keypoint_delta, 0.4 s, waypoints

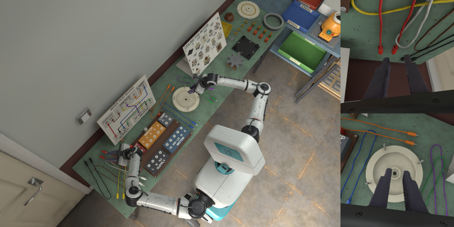R 215 1654 869, -38 91 17, 41 0 91, 23. L -313 1758 430, -74 67 7, -9 0 -100, 30. Base. Camera 1825, 4 92 39, 100 -5 0

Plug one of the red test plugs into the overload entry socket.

R500500500 L500511502498499501499500501 B500500500
